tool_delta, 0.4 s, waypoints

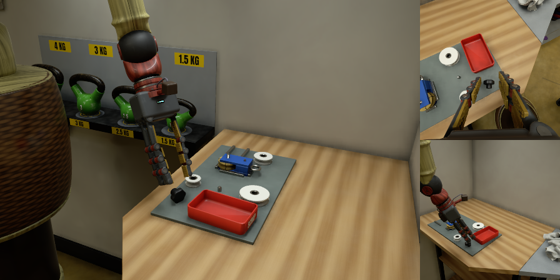R -68 369 690, 31 88 -36, -76 0 -65, 46. Base. Camera 1303, 1 39 92, 100 -2 0

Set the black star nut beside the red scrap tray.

R506499508499442501500 B500500500
